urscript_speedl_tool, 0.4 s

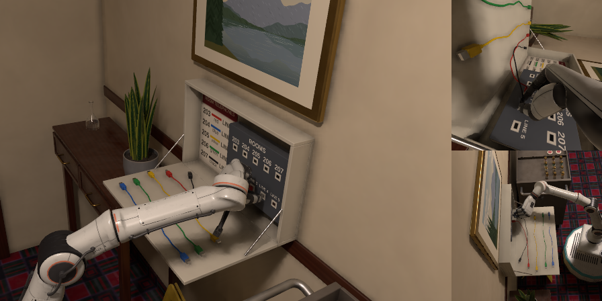R 136 717 1159, 68 51 52, -60 -3 80, 2, tips 22 48 177, 23 78 178, 9 64 88, -14 62 79, -32 60 72. Base. Camera 821, 3 44 90, 100 -7 0

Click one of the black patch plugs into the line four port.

speedl(in_tool([-0.007, -0.001, 0.010, 0.00, 0.00, 0.00]), a=5)
rq_move(255)
set_thumb([0.004, 0.010, -0.005])
set_index([0.001, -0.006, -0.005])
set_middle([0.000, 0.000, 0.003])
set_ring([0.000, -0.003, 0.001])
set_little([0.000, 0.000, 0.000])
set_base([0.000, 0.000, 0.000])
